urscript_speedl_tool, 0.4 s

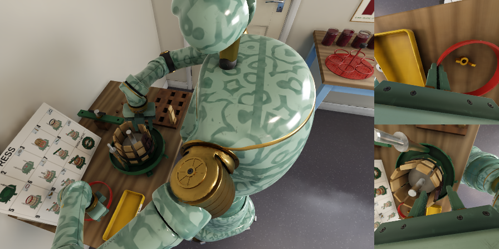R -215 617 456, -10 100 -1, 99 10 11, 46. L -380 788 177, 1 100 0, -79 0 61, 3. Base. Camera 1628, -5 80 60, 100 6 0

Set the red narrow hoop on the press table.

speedl(in_tool([0.000, 0.000, 0.000, 0.00, 0.00, 0.00]), a=5) # right
rq_move(149) # right
speedl(in_tool([0.003, -0.001, 0.052, 0.01, 0.00, 0.00]), a=5) # left
rq_move(185) # left
set_base([0.000, 0.000, 0.000])
